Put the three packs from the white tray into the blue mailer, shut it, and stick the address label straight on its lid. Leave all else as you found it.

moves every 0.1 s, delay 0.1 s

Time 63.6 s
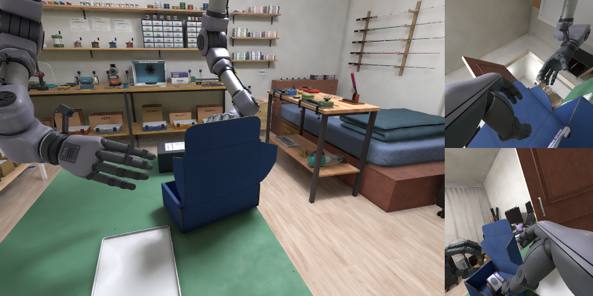C521 R453550365579548539558466426082t515498625i525595626m505595625r485596622l462594607e370488416 L492554391492553416520584551051t515486624i523420626m505421625r486422622l465422610e487491493

R504501526482501500500 L515496512505499516500t500497500i500502500l500500499
R506502527482501500500 L517497509506499517500t500501500m500501500l500499500
R507502527481501500500 L517498509507499517500l500500501
R509502524481501500500 L517498509506499518500
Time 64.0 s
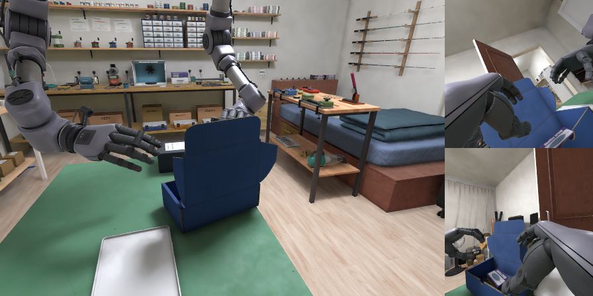C521 R455551376579557523556447437082t515498625i525595626m505595625r485596622l462594607e368486427 L498552396480557420499582558046t515483624i523422626m505422625r486422622l465421609e491489501

R512502520482501500500 L516498509506499517500l500501500
R517502517482501500500 L518498508507499517500
R520503514481502500500 L520498508507499517500
R521503512481502500500 L522498507506499517500
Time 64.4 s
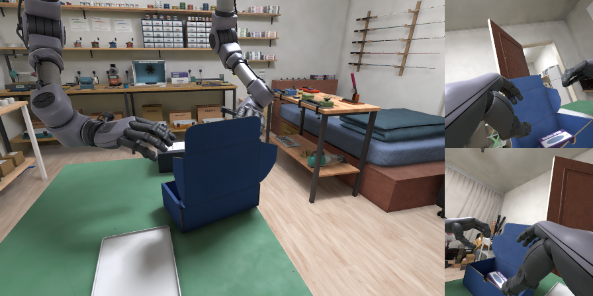C521 R461552384579561505555431453082t515498625i525595626m505595625r485596622l462594607e373485436 L505551400466557425478572565046t515484624i523422626m505422625r486422622l466422609e497487505

R521503510482501500500 L524499505506499517500
R522503507482501500500 L527499504507499518500
R522503503481501500500 L528499503507499517500
R520503501482501500500 L528500503506499517500
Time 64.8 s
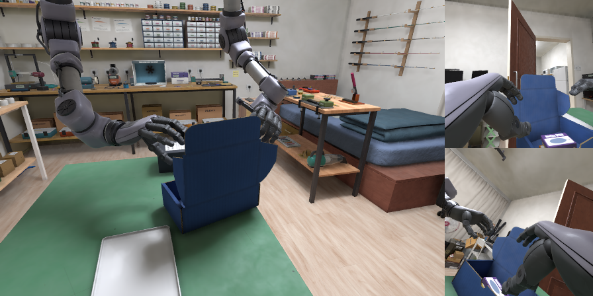C521 R469553386579560488554422470082t515498625i525595626m505595625r485596622l462594607e382487441 L514551403453554430462560571046t515484624i523422626m505422625r486422622l466422609e506486507

R519502499483501500500 L527500503506499517500
R515501498487501500500 L527499503506499517500
R511501498490500500500 L527500503507499517500
R505501499495500500500 L522501502506500514500
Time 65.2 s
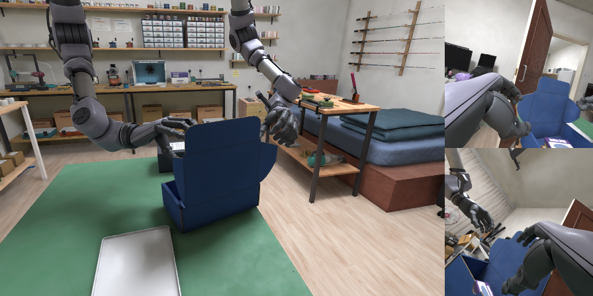C521 R477553386579555473554416489082t515498625i525595626m505595625r485596622l462594607e389489441 L526550404441546434448541575046t515484624i523422626m505422625r486422622l466422609e516485507

R502501500 L515500502504500510500
L508500502
hold
L500500499500500500500
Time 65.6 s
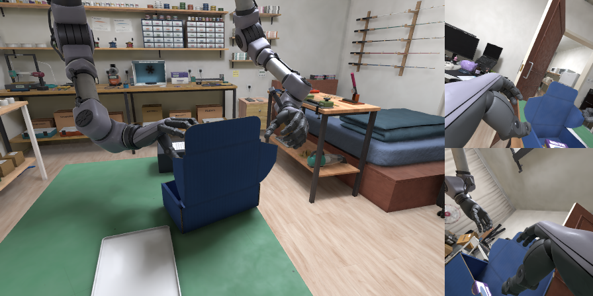C521 R479554386579553470554416492082t515498625i525595626m505595625r485596622l462594607e391490440 L533550405434541436443528577046t515484624i523422626m505422625r486422622l466422609e522485506

hold
L500500500
R501501499 L501500499500499501500
R506504496 L505501488501499504500
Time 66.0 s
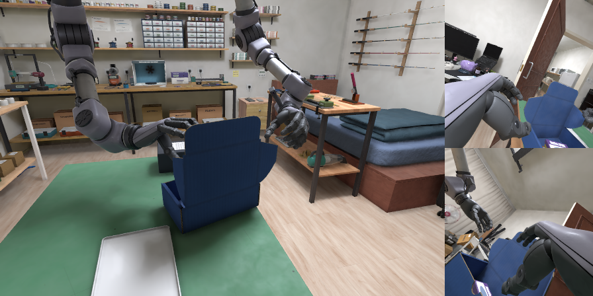C521 R479554386579553470554416492082t515498625i525595626m505595625r485596622l462594607e391490440 L533550405434540436442528577046t515484624i523422626m505422625r486422622l466422609e522485506

R513508492 L511501475503500507500
R521512487 L518500461504500511500
R525515485 L521501454505499513500
R522515486 L520502452506500513500
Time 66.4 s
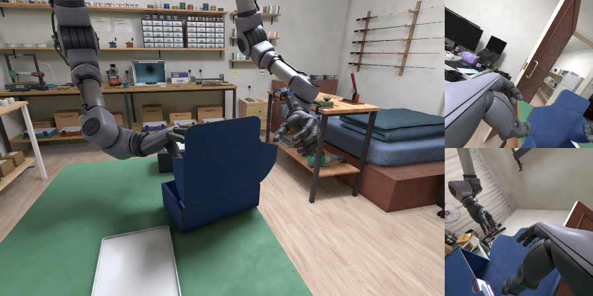C521 R485558382579553470553416492082t515498625i525595626m505595625r485596622l462594607e396492435 L538550393430534437439517578046t515484624i523423626m505423625r486422622l466422609e523488497

R516516490500499501500 L515503453506502512500
R507516495 L504505463504505509500
R500515498 L492508474503508505500
R497513499500500500500 L482510482501511502500
